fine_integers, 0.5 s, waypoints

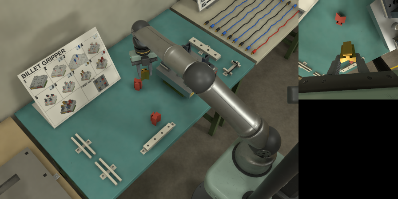R 603 66 202, -17 8 -98, -52 -85 2, 38. Base. Camera -17 663 1251, 40 -40 -82, -71 -71 0
60339,6565,20234,-29779,8366,2852,3772,0,0,0

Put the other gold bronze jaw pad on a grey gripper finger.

58144,-11158,22779,-31163,-31,4145,2765,5,-6,-1
